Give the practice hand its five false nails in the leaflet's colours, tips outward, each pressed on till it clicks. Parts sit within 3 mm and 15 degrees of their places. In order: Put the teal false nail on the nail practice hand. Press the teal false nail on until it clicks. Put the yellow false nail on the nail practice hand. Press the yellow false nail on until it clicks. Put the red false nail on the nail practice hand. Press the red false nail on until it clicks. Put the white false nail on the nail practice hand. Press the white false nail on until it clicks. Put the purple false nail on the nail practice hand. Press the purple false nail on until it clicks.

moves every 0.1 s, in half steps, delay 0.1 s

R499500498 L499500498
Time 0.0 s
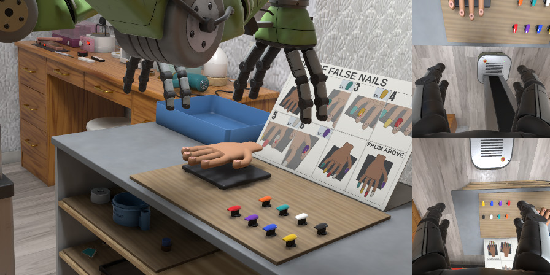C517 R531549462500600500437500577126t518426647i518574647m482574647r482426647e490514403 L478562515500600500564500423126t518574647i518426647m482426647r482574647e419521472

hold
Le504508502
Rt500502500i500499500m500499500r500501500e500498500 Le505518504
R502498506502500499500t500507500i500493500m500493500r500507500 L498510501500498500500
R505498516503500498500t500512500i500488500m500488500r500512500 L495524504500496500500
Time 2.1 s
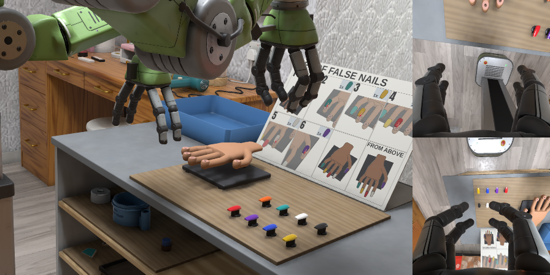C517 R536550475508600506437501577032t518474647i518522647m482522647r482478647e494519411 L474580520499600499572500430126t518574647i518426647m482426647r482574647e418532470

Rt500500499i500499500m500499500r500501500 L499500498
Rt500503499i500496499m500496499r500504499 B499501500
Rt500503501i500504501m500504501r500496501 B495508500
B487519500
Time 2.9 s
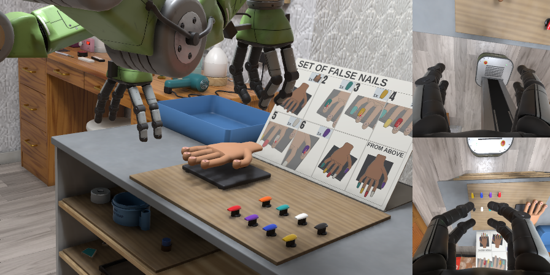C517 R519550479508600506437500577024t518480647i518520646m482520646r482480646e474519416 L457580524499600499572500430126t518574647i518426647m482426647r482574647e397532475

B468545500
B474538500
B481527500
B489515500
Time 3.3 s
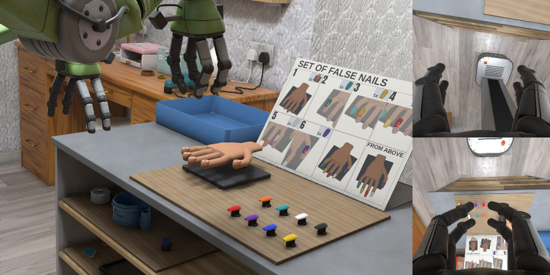C517 R495550486509599506437501577024t518480647i518520646m482520646r482480646e454519422 L434580531500600499572499430126t518574647i518426647m482426647r482574647e378532481

hold
hold
hold
hold
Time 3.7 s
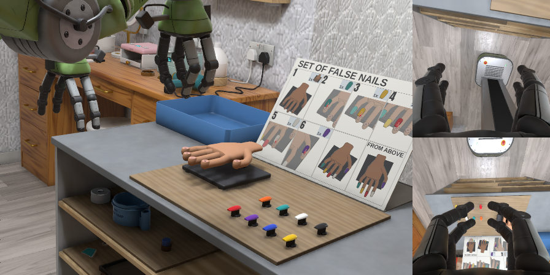C517 R495550486508600506437501577024t518480647i518520646m482520646r482480646e453519422 L433580531499600499572500430126t518574647i518426647m482426647r482574647e376532481

hold
hold
hold
hold
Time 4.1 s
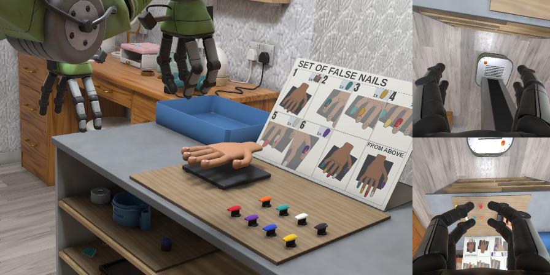C517 R494550486508600506437501577024t518480647i518520646m482520646r482480646e453519422 L432580531500600499572500430126t518574647i518426647m482426647r482574647e376532481

hold
R512498503502500499500
R526496511503500498500
R543494520505500494500
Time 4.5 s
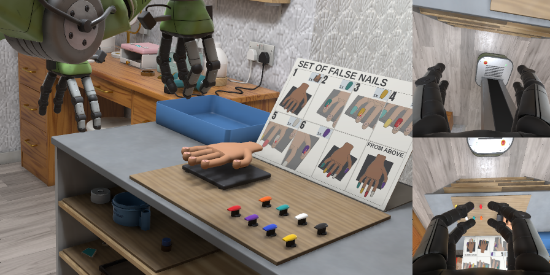C517 R495550486509599506437501577024t518480647i518520646m482520646r482480646e453519423 L432580531499600499572500430126t518574647i518426647m482426647r482574647e376532481

R556492528507500492500
R569488536510500490500
R582486539510500487500
R587486540510500487500
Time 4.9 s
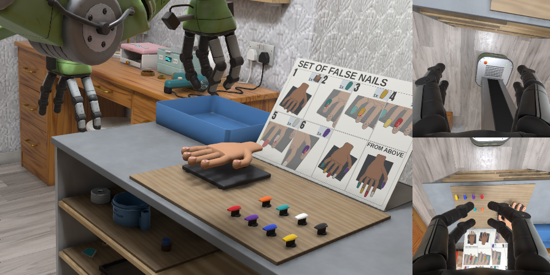C517 R509548494514598512436500577024t518480647i518520646m482520646r482480646e461521432 L432580531500600499572500430126t518574647i518426647m482426647r482574647e376532481

R586486541510500487500
R586486541512500486500
R586486541512500486500
R586486541512500486500
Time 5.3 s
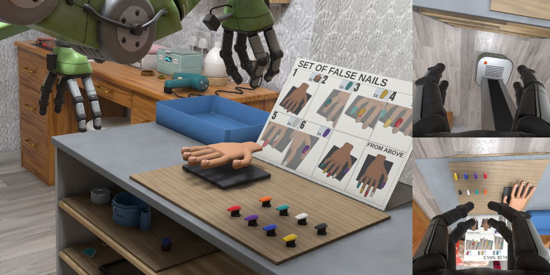C517 R529546503522596518436500577024t518480647i518520646m482520646r482480646e471520440 L432580531499600499572500430126t518574647i518426647m482426647r482574647e376532481

R586486541512500486500
R574488535512500489500
R558490527510500490500
R539492518507500492500
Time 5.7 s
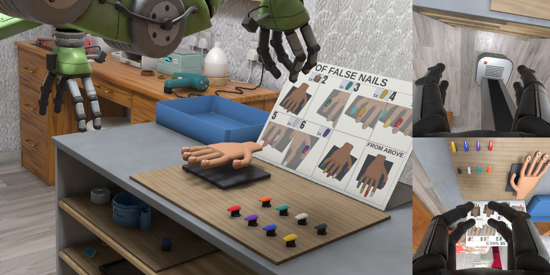C517 R546544511529592524436500577024t518480647i518520646m482520646r482480646e480518446 L432580531499600499572500430126t518574647i518426647m482426647r482574647e376532481

R526494511505500494500
R511496504
hold
hold
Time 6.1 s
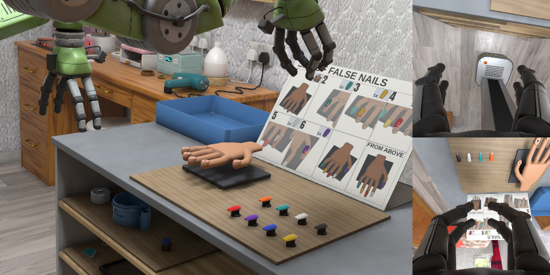C517 R551543514532591527436500577024t518480647i518520646m482520646r482480646e481518447 L432580531499600499572500430126t518574647i518426647m482426647r482574647e376532481

hold
hold
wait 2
R498498497
hold
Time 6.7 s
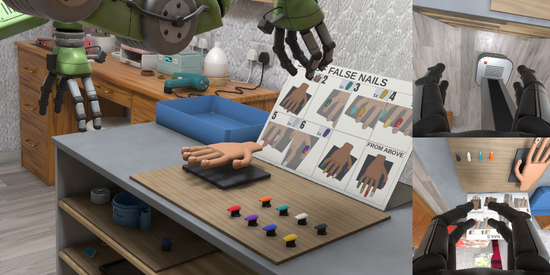C517 R551543514533591527436500577024t518480647i518520646m482520646r482480646e481518447 L432580531499600499572500430126t518574647i518426647m482426647r482574647e376532481

hold
hold
R499500498 L499502498
R499508498e499502498 L499508498e501510502
R499518498e499512498 L499516498e501520502
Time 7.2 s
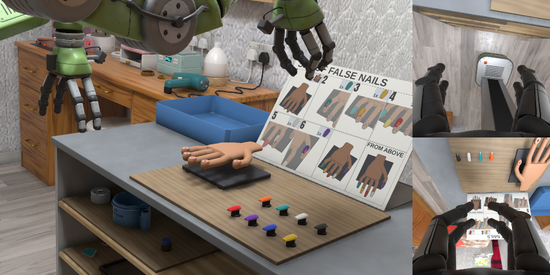C517 R551544514533591527436500577024t518480647i518520646m482520646r482480646e481518447 L432581531499600499572500430126t518574647i518426647m482426647r482574647e376533481

R498526497e500524500 L499526498e501528502
R498534497e500534500 L499536498e500532500
R499542498e500538500 L499544498e500536500
R499542498e500538500 L499542498e500538500
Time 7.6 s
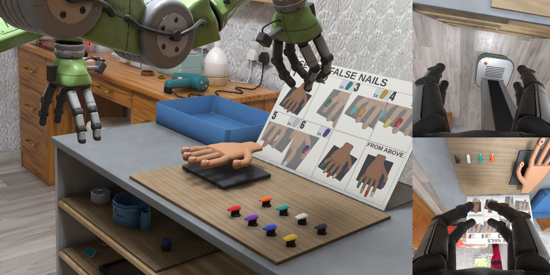C517 R551551514532591527436500577024t518480647i518520646m482520646r482480646e481525446 L432589531499600499572500430126t518574647i518426647m482426647r482574647e376539481

R499538498e500536500 L499538498e501538502
R499532498e501536502 L499532498e501536502
R499534498e501536502 L499534498e501536502
R499534498e501536502 L499534498e501536502
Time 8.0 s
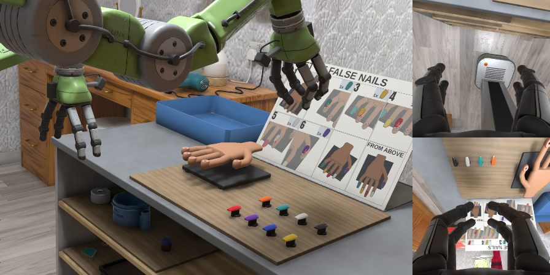C517 R551559514533591527436500577024t518480647i518520646m482520646r482480646e481533446 L432597531499600499572500430126t518574647i518426647m482426647r482574647e376547481

R499534498e501536502 L499536498e501538502
R499534498e501536502 L499534498e501538502
R499536498e501536502 L499536498e501538502
R499536498e501536502 L500536500e501536502
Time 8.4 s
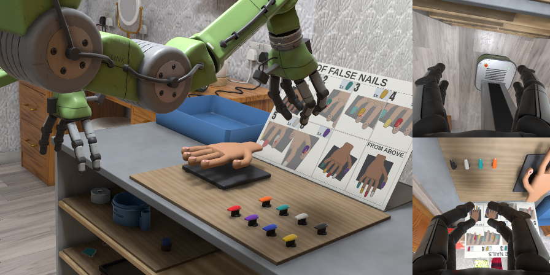C517 R551567514533591527436500577024t518480647i518520646m482520646r482480646e481541446 L432605531499600499572500430126t518574647i518426647m482426647r482574647e376556481

R498536497e500536500 L499536498e501536502
R499532498e501534502 L499532498e501534502
R499534498e501534502 L499534498e501536502
R499534498e501536502 L499536498e501536502
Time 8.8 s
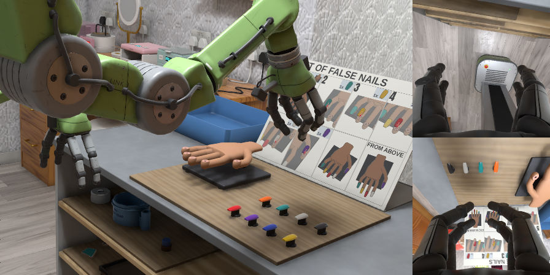C517 R551575514533591527436500577024t518480647i518520646m482520646r482480646e481549446 L432612531499600499572500430126t518574647i518426647m482426647r482574647e376563481

R499536498e501536502 L499536498e501536502
R499532498e501534502 L497532500e501536502
R497532500e501534502 L498532501e501536502
R497532500e501534502 L500534500e501534502
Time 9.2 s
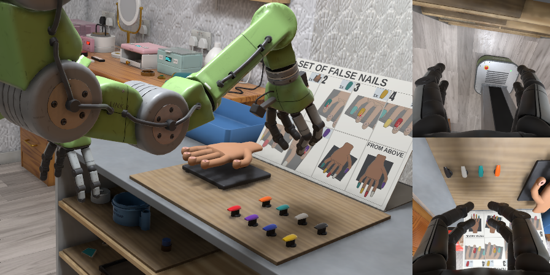C517 R551583514533591527436500577024t518480647i518520646m482520646r482480646e481556446 L432620531499600499572500430126t518574647i518426647m482426647r482574647e376571481

R499532498e501534502 L499534498e501534502
R499532498e501534502 L499532498e500534500
R499534498e500534500 L499534498e501536502
R499534498e500534500 L499536498e501536502
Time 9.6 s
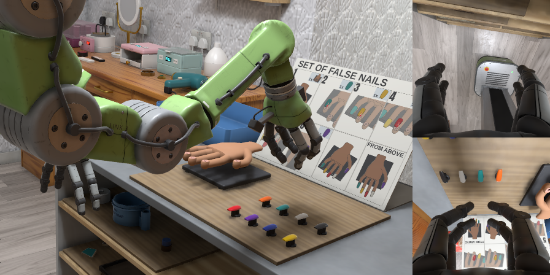C517 R551590514533591527436500577024t518480647i518520646m482520646r482480646e481564446 L432628531499600499572500430126t518574647i518426647m482426647r482574647e376578481

R499532498e501534502 L499534498e501534502
R499532498e501534502 L499532498e501534502
R499532498e501534502 L499532498e501534502
R499532498e501534502 L500532500e501534502
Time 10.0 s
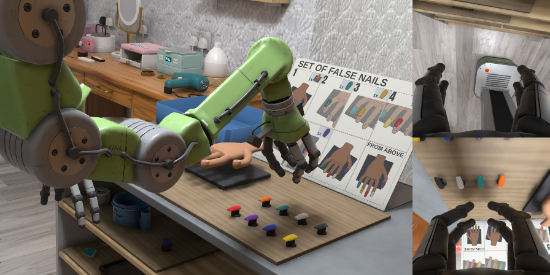C517 R551597514532591527436500577024t518480647i518520646m482520646r482480646e481571446 L432635531499600499572500430126t518574647i518426647m482426647r482574647e376586481

R499528498e501532502 L499530498e501534502
R499522498e502528503 L499522498e504532502
R499514498e504522502 L499514498e504522502
Re502510503
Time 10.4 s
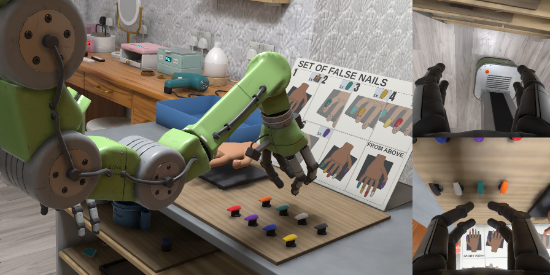C517 R551603514533591527436500577024t518480647i518520646m482520646r482480646e481577447 L432640531500600499572500430126t518574647i518426647m482426647r482574647e376592481

hold
hold
hold
R499520498500498500500
R499536498
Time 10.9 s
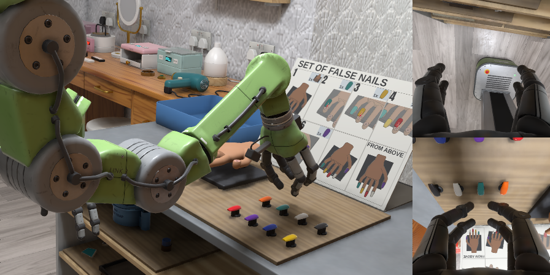C517 R551603514533591527436500577024t518480647i518520646m482520646r482480646e481577447 L432640531499600499572500430126t518574647i518426647m482426647r482574647e376592481

R499540498
R497532500
R496522498
R498514497
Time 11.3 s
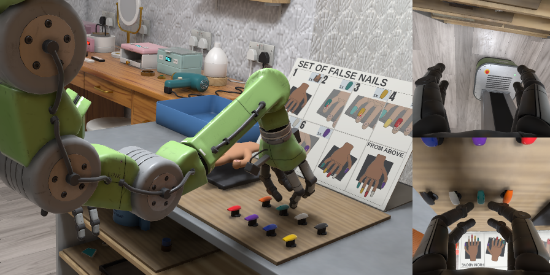C517 R550611514532591527436500577024t518480647i518520646m482520646r482480646e480581445 L432640531499600499572500430126t518574647i518426647m482426647r482574647e376592481

R499508498
R500504500
hold
R499500498
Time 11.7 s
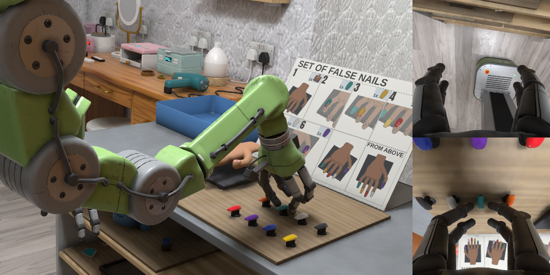C517 R550613514532591527436500577024t518480647i518520646m482520646r482480646e479582445 L432640531499600499572500430126t518574647i518426647m482426647r482574647e376592481

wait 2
Rt500503500i500498500m500498500r500502500
R499498498t500505500i500495500m500495500r500505500
Rt500505500
Rt500505500i500495500m500495500r500505500
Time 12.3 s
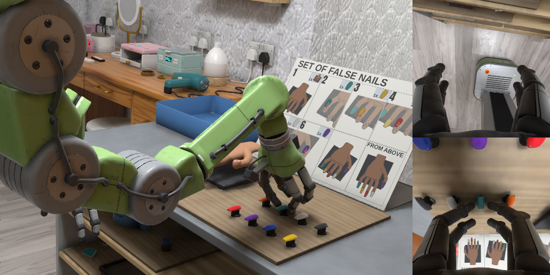C517 R550613514532591527436500577018t518484647i518517647m482517647r482483646e479582445 L432640531499600499572500430126t518574647i518426647m482426647r482574647e376592481

R499498498t500504500i500495500m500495500r500505500
Rt500503499i500496499m500496499r500504499
Ri500496498
Rt500504499i500494498m500496499r500503499
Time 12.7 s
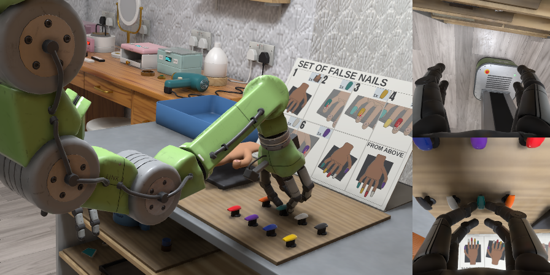C517 R550612514532591527436500577012t518486647i518514647m482512646r482488646e479582445 L432640531499600499572500430126t518574647i518426647m482426647r482574647e376592481

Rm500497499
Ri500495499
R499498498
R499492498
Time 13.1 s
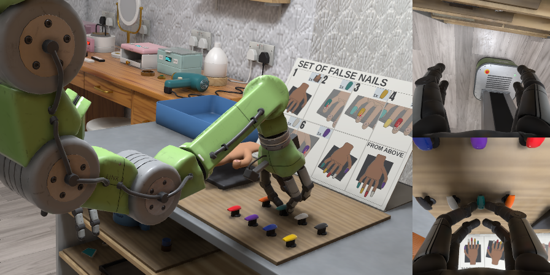C517 R550612514532591527436500577011t518487647i518514647m482509645r482490645e479582445 L432640531499600499572500430126t518574647i518426647m482426647r482574647e376592481

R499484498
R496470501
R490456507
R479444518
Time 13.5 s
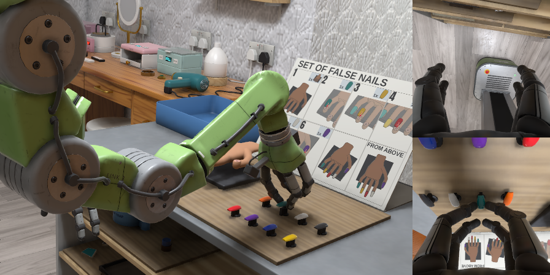C517 R550608514532591527436500577009t518488647i518513647m482509645r482491645e480580446 L432640531499600499572500430126t518574647i518426647m482426647r482574647e376592481

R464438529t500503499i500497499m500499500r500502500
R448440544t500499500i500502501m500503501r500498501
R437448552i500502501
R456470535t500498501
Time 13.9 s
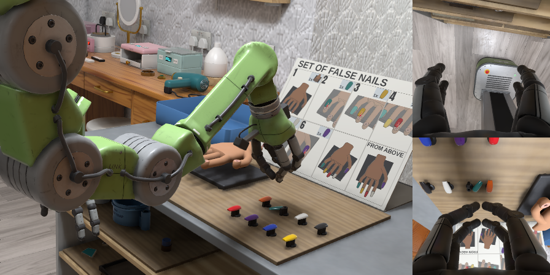C517 R541596522533590527436500577004t518490646i518510646m482510645r482490646e478574452 L432640531499600499572500430126t518574647i518426647m482426647r482574647e376592481

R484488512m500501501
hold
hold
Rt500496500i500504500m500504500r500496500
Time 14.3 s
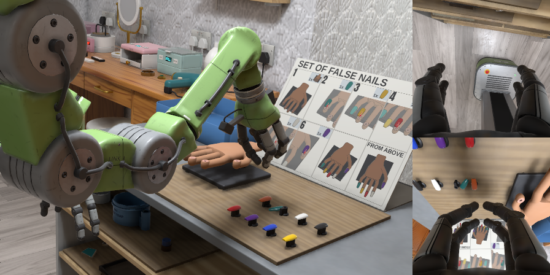C517 R538593525532591527436500577006t518489647i518511646m482512646r482489646e477573453 L432640531499600499572500430126t518574647i518426647m482426647r482574647e376592481

Rt500492499i500510500m500509500r500490500
Rt500487500i500514500m500510500r500490500
R499498498t500483500m500516500r500484500
Ri500514501r500487501
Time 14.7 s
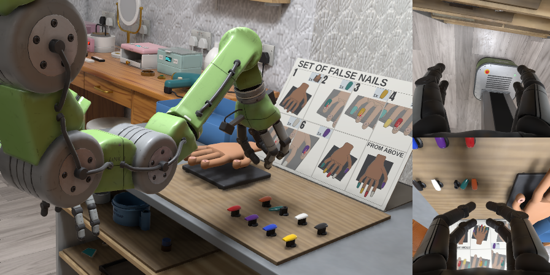C517 R538593525532591527436500577027t518478647i518521646m482520647r482480646e477573453 L432640531499600499572500430126t518574647i518426647m482426647r482574647e376592481

Rt500485501i500515501m500517501r500483501
Rt500484500i500521500m500517501r500483501
Rt500482501i500519501m500519501r500481501
Rt500482500i500520500m500522500r500478500
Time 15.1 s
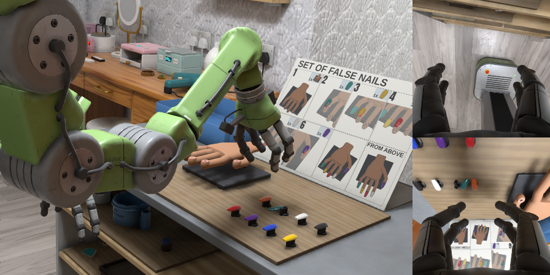C517 R538593525532591527436500577066t518458647i518540647m482539648r482461648e477573453 L432640531499600499572500430126t518574647i518426647m482426647r482574647e376592481

Rt500479499i500521499m500519499r500481499
Rt500481500i500522499m500521499r500479499
Rt500485500i500519499m500517499r500483499
hold
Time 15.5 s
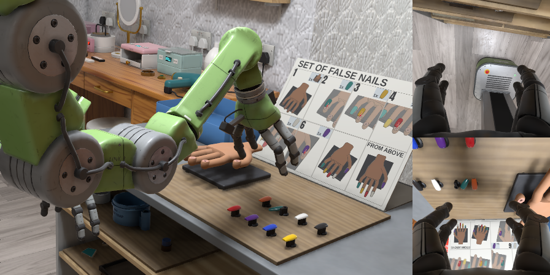C517 R538593525532591527436500577111t518436647i518563647m482561648r482439648e477573453 L432640531499600499572500430126t518574647i518426647m482426647r482574647e376592481

R502502493497500500500t500496500m500505500r500495500
R508508484493500498500t500497500m500502500r500498500
R516514471490502497500t500497499
R526522458490502497500m500501500
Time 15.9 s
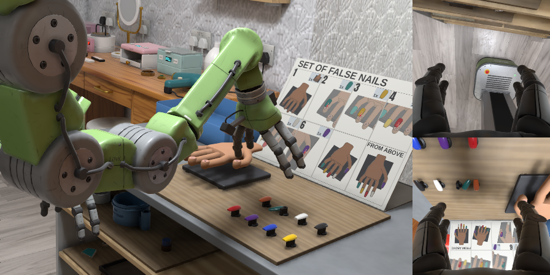C517 R539595523533591524436503577126t518426647i518574647m482573647r482426647e478573453 L432640531499600499572500430126t518574647i518426647m482426647r482574647e376592481

R535530444490500497500t500500499
R544538429490500497500
R544538429490502497500
R536532441490502497500
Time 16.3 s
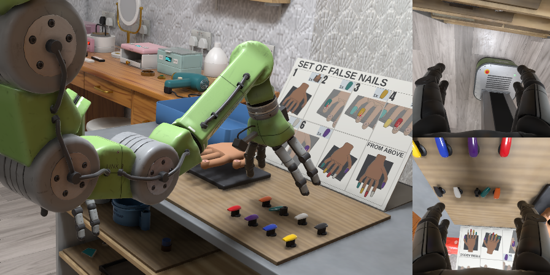C517 R547602510535592518436509577126t518426646i518574647m482574647r482426647e479577446 L432640531499600499572500430126t518574647i518426647m482426647r482574647e376592481

R523524458488500497500
R514516472488500497500
R510508483
R506502491496502498500
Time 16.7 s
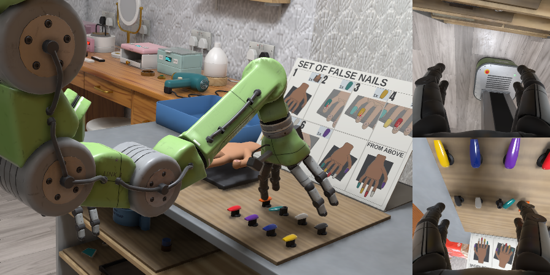C517 R552607502537593510437517576126t518426646i518574647m482574647r482426647e479578445 L432640531499600499572500430126t518574647i518426647m482426647r482574647e376592481

hold
R499500498500500500500
hold
hold
